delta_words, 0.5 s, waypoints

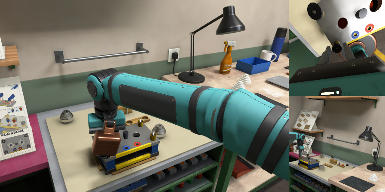R -104 482 571, -1 100 0, 96 0 26, 40. Camera 601, 2 45 89, 100 -4 0

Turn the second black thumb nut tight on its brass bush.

R right 0 ccw 15 close 40
